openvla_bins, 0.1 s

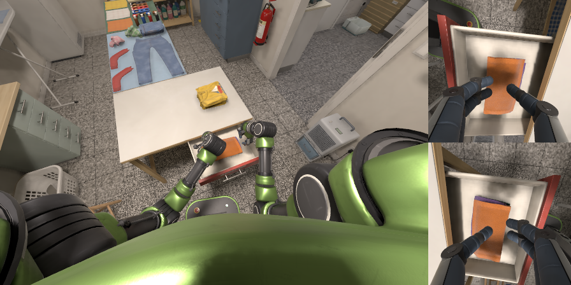R 171 -20 847, -4 40 92, 55 78 -31, 23, tips 0 -20 146, 12 19 147, -12 19 147. L -25 35 820, -1 39 92, -37 -86 36, 23, tips 0 20 146, 12 -19 147, -12 -20 147. Base. Head -9 63. Camera 1634, 0 -45 -89

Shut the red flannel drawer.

128 127 128 128 128 128 53 128 125 128 128 130 128 128 130 128 128 128 128 128 128 128 36 128 124 128 128 131 128 128 131 128 128 128 128 128 128
